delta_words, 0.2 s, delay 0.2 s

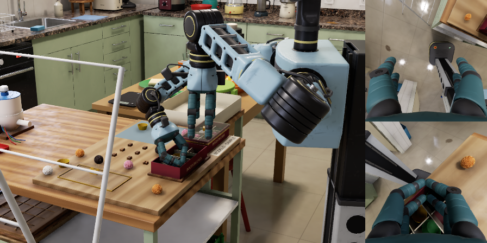R -9 640 1450, 43 72 -55, -90 27 -35, 0, tips 18 -8 131, 19 5 131, -19 8 131, -19 -7 131. L 45 395 1116, 0 100 0, 11 0 99, 112, tips 19 66 131, 19 -66 131, -19 -66 131, -19 66 131. Base. Camera 708, 0 33 94, 100 0 0

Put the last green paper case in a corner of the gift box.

R right 0 open 6t500497500i500505500m500503500r500496500 L right 0 B500500500
